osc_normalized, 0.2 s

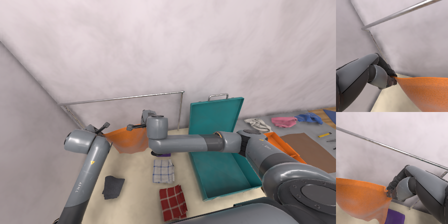R 516 48 341, 21 32 -92, 98 -11 19, 0, tips 16 38 124, 24 51 125, 6 50 126, -13 48 121. L 514 275 292, 27 -15 -95, -72 -69 -9, 0, tips 16 -38 124, 24 -52 125, 6 -51 125, -13 -48 121. Base. Head -10 45. Camera 130 -14 802, 70 -12 -71, -17 -98 0

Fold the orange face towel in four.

[-0.010, -0.009, -0.028, 0.001, 0.011, 0.037, 1.00, 0.000, 0.000, 0.000, 0.000, 0.000, 0.000, 0.000, 0.000, 0.000, 0.000, 0.000, 0.000, 0.000, 0.025, 0.040, 0.110, 0.076, -0.114, 0.99, 0.000, 0.000, 0.000, 0.000, 0.000, 0.000, 0.000, 0.000, 0.000, 0.000, 0.000, 0.000, 0.000, 0.000, 0.000, 0.000, 0.000]
